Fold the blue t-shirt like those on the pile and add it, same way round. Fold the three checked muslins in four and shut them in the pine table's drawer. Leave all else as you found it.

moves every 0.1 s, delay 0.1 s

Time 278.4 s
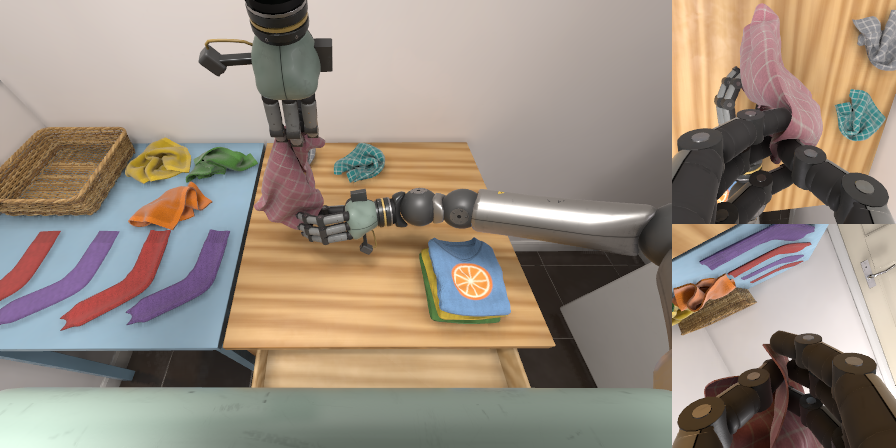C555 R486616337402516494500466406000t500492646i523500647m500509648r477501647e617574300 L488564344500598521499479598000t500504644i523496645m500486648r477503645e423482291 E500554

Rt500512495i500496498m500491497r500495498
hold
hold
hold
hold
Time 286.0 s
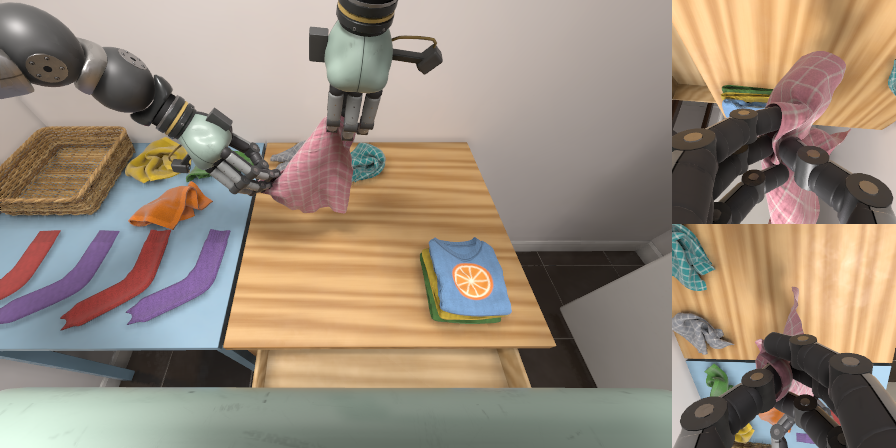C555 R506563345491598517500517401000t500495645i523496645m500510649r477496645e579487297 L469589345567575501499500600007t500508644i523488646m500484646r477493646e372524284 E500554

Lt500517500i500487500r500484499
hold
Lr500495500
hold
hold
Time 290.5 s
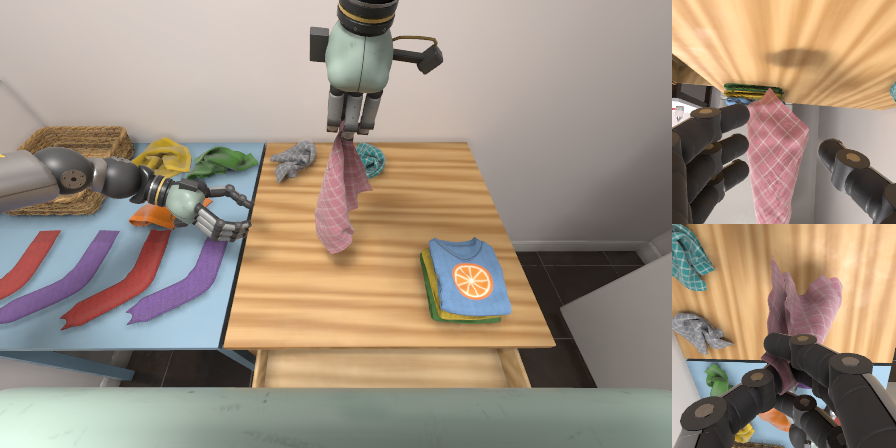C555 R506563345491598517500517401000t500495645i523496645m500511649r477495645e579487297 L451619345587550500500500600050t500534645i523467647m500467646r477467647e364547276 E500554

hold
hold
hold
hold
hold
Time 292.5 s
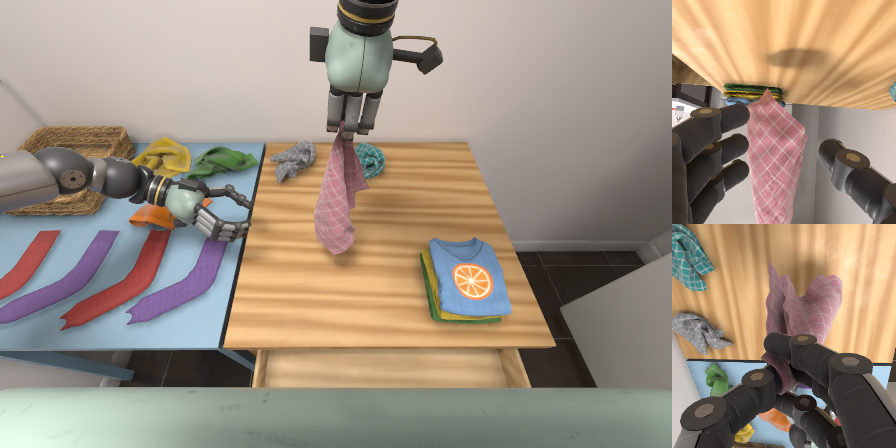C555 R506563345491598517500517401000t500495645i523496645m500511649r477495645e579487297 L451619345587550500500500600050t500534645i523467647m500467646r477467647e364547276 E500554

hold
hold
hold
hold
hold
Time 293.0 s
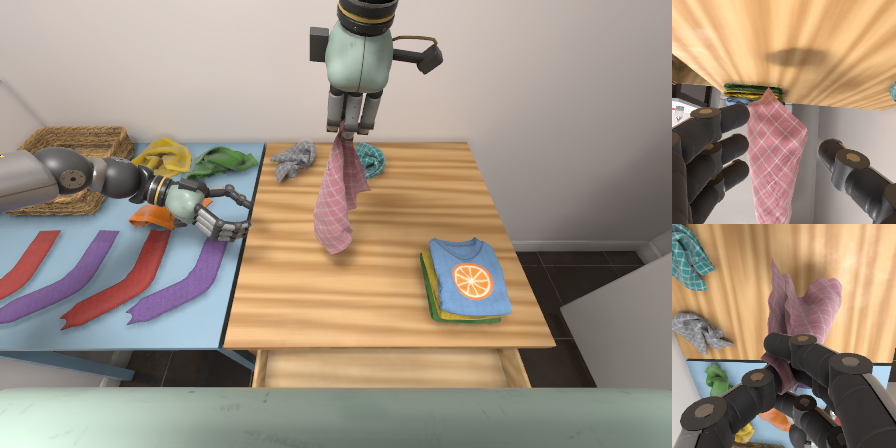C555 R506563345491598517500517401000t500495645i523496645m500511649r477495645e579487297 L451619345587550500500500600050t500534645i523467647m500467646r477467647e364547276 E500554

hold
hold
hold
hold
hold
hold
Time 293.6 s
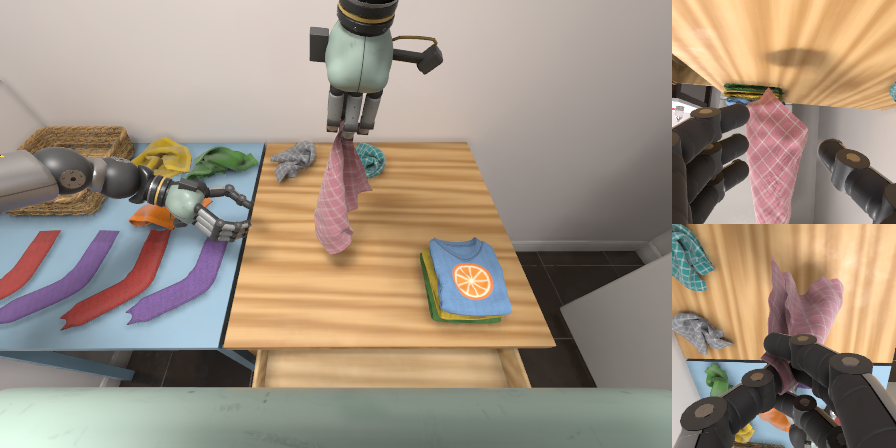C555 R506563345491598517500517401000t500495645i523496645m500511649r477495645e579487297 L451619345587550500500500600050t500534645i523467647m500467646r477467647e364547276 E500554

hold
hold
hold
hold
hold
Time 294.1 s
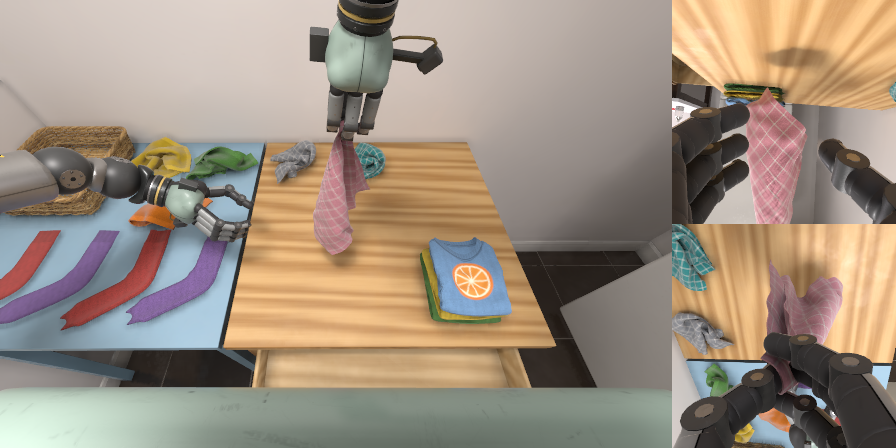C555 R506563345491598517500517401000t500495645i523496645m500511649r477495645e579487297 L451619345587550500500500600050t500534645i523467647m500467646r477467647e364547276 E500554

hold
hold
hold
R501499499501494499500
R501499499501487497500
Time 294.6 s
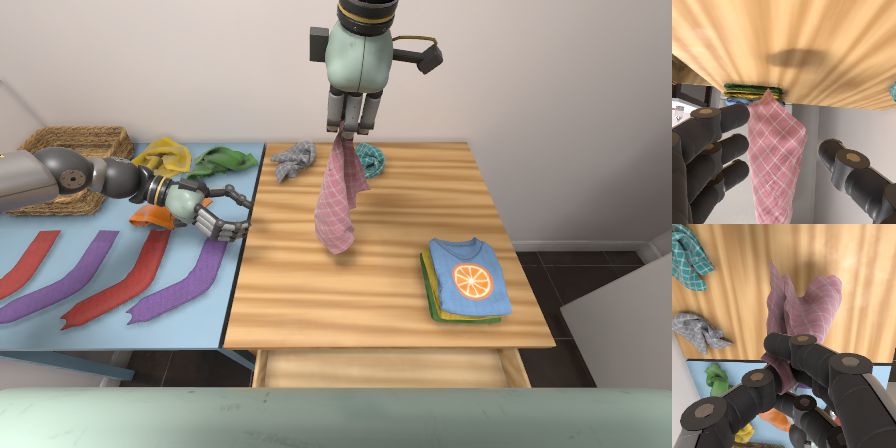C555 R506563345491598517501517401000t500495645i523496645m500511649r477495645e579487297 L451619345587550500500500600050t500534645i523467647m500467646r477467647e364547276 E500554

R501500498502484497500
R501500498502484497500
R502499499501484497500
R501499499501484498500
R501499499502484498500
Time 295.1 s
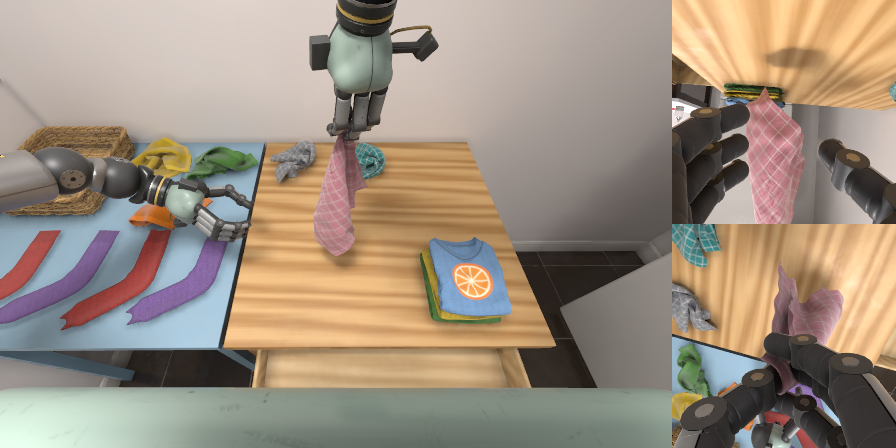C555 R506563345492598517531518407000t500495645i523496645m500511649r477495645e578486296 L451619345587550500500500600050t500534645i523467647m500467646r477467647e364547276 E500554

R501499499502484497500
R501499498501484497500
R501499498501484498500
R502499499502485498500
R502499499502485497500
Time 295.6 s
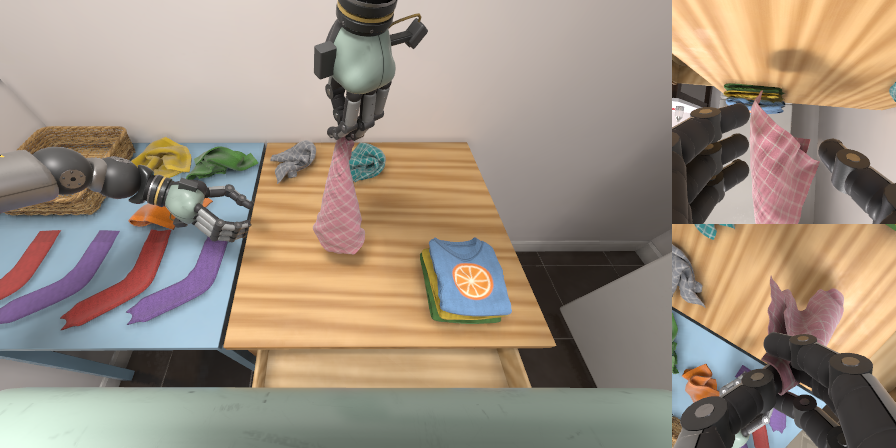C555 R506563345491598517559519421000t500495645i523496645m500511649r477495645e578485294 L451619345587550500500500600050t500534645i523467647m500467646r477467647e364547276 E500554

R501499499502484497500e495495496
R501499499501484497500
R501500498501484498500
R501499499502484498500
R502499499502484497500
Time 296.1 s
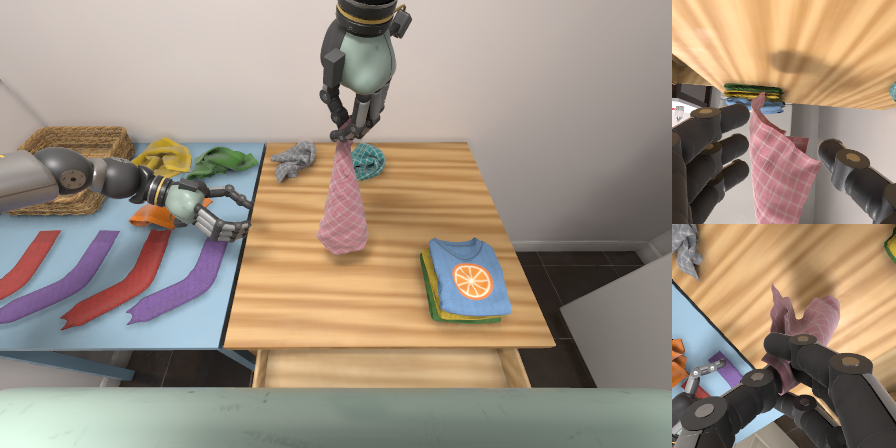C555 R506563345492598517579517441000t500495645i523496645m500511649r477495645e577483292 L451620345587550500500500600050t500534645i523467647m500467646r477467647e364547276 E500554

R501499498501485497500
R501499498501485498500
R501499499502484498500
R502500499502484497500
R501500499501484497500
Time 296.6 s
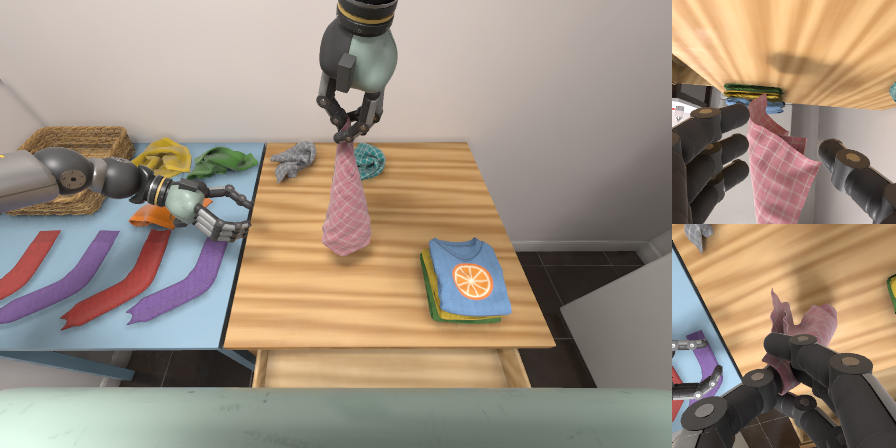C555 R506563345491598517595513471000t500496645i523496645m500511649r477495645e577481291 L451620345587550500500500600050t500534645i523467647m500467646r477467647e364547276 E500554

R501499499501484498500
R501499499502485498500 L501499499
R501499498502485497500
R501499498501484497500e495496495
R501499498501484497500
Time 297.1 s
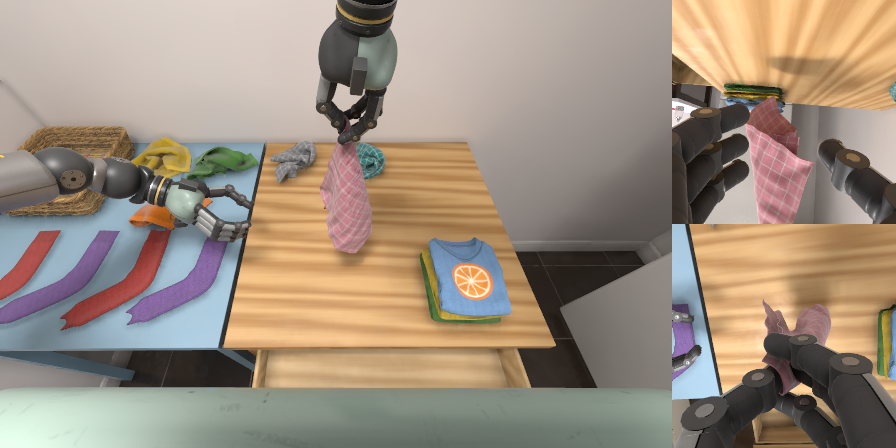C555 R506563345492598517600509498000t500496645i523496645m500511649r477495645e575480289 L451620345587550500500500600050t500534645i523467647m500467646r477467647e364547276 E500554

R501499499502484498500
R502500499502484498500
R502500499501485497500
R501499499501485497500
R501499499502484498500
